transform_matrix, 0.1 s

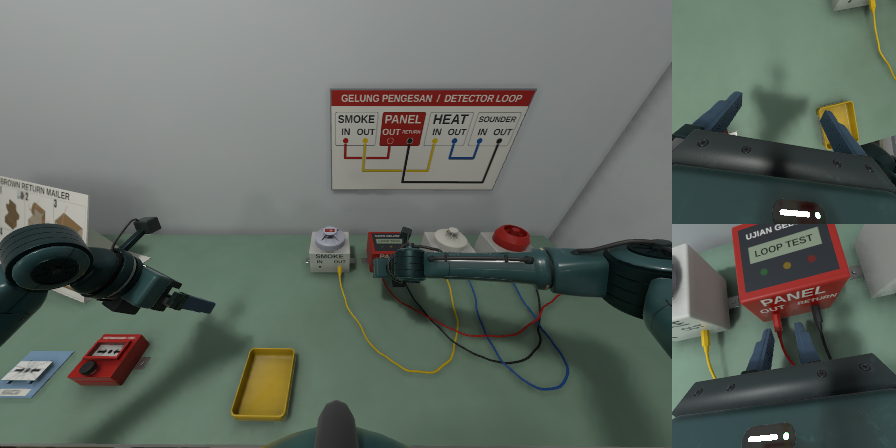R 574 -149 58, 65 0 -76, 0 -100 0, 30. L 396 295 176, 42 -20 -89, -43 -90 0, 110. Base. Head 0 35. Camera 118 1 541, 82 0 -57, 0 -100 0
right matrix: 0.762 -0.003 0.648 0.574 -0.002 -1.000 -0.001 -0.149 0.648 -0.001 -0.762 0.058; gripper: 0.030
left matrix: 0.801 -0.429 0.417 0.396 -0.382 -0.903 -0.195 0.295 0.461 -0.003 -0.887 0.176; gripper: 0.110
base: 0.000 0.000 0.000
head: 0.001 0.609

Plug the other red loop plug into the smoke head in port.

right matrix: 0.761 -0.046 0.647 0.562 -0.036 -0.999 -0.029 -0.197 0.648 -0.001 -0.762 0.073
left matrix: 0.801 -0.429 0.417 0.396 -0.382 -0.903 -0.195 0.294 0.461 -0.003 -0.888 0.176
head: 0.003 0.609
